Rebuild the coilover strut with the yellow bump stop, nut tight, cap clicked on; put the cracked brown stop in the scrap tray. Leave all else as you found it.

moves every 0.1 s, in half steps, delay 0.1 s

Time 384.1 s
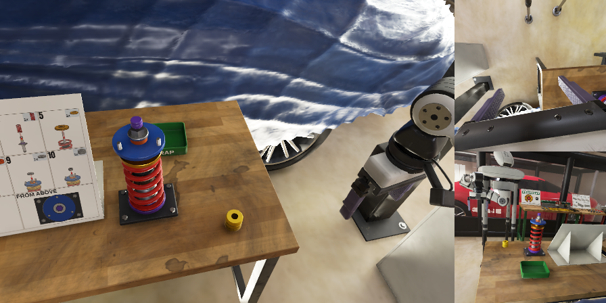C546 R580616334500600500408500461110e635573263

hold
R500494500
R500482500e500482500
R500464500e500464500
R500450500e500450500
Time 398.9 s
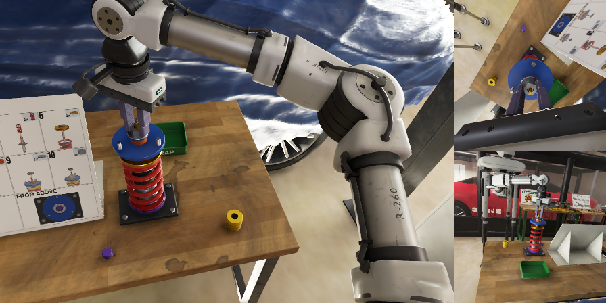C546 R467610365500600500402500521023e553564337

R502500499501378502500
R502500499501378502500e502514503
R502498499501378502500
R502498499501378502500e498512504
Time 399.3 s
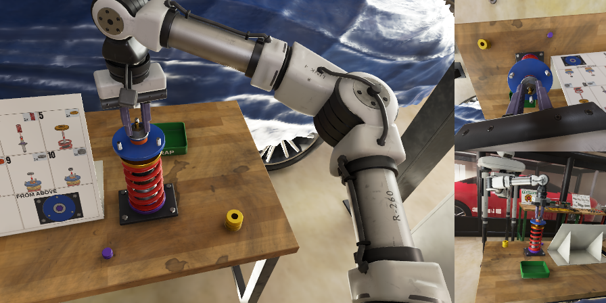C546 R467610365500600500419500442023e553567338

R500498500500378500500
R500498500500378500500e501512502
R500498500501378502500
R500498500501378502500e501508502
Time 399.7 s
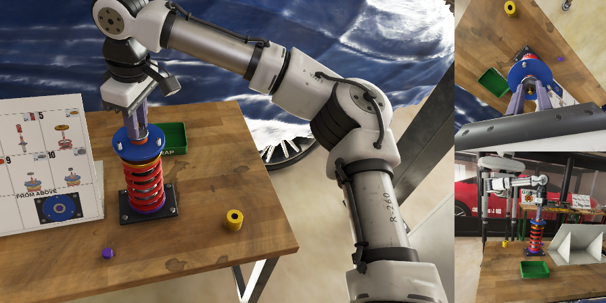C546 R468610365501600500489500401023e553570338

R500498500501378502500
R500498500500378500500e498508501
R500498500501378502500e498500501
R500498500501380502500e505482496
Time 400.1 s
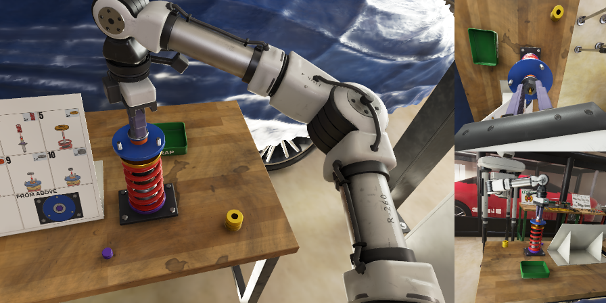C546 R467610365500600500566499425023e552572339

R500498500501380502500
R500498500501378502500e500498500
R500498500501378502500
R499498498501378502500e503506500
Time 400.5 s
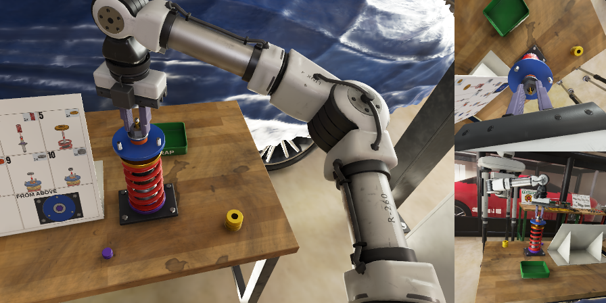C546 R467609365501600500600499499023e552571339

R500498497501380502500
R500498497501378502500e501508502
R502498499501386502511
R502498499501424502500
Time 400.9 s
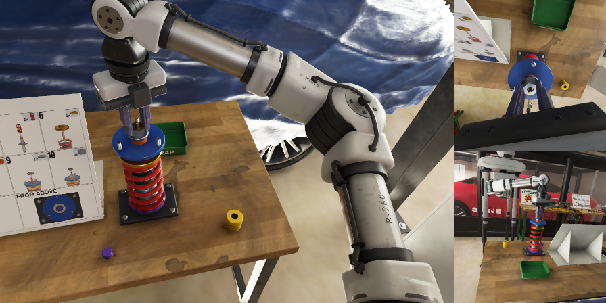C546 R467609365501600500568500573023e552573339

hold
hold
hold
R500500500500500500500
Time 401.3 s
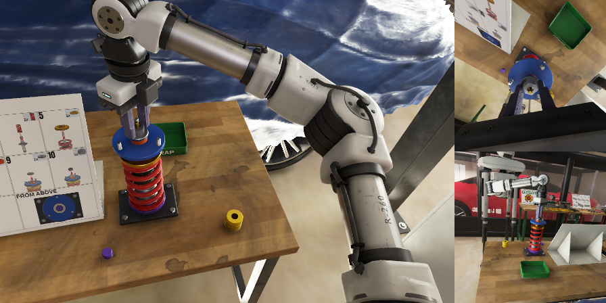C546 R468609365500600500549500587034e552573339

R498502501500508500500
R500500500500548500500e502492499
R500500500500594500500
R502500499500620500500e503486498
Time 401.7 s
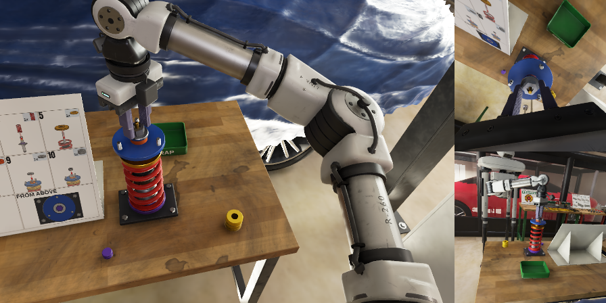C546 R467609365500600500566500575034e552572339

R499502498498626501500
R500500500498628501500e503486498
R500500500500628500500
R501500502499626498500e500484497
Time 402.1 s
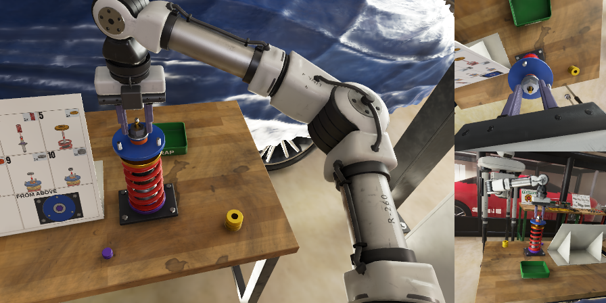C546 R467609365500600500600500498034e553570338

R500500500499626498500
R500500500498626501500e505484496
R500500500500628500500
R502500499500628500500e502482496
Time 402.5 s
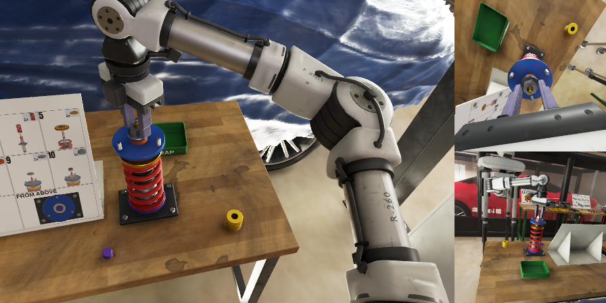C546 R467609365500600500563500423034e553568338

R499500498500626500500
R500500500498626501500e502482496
R500500500498626501500
R501500502497628500500e501478494
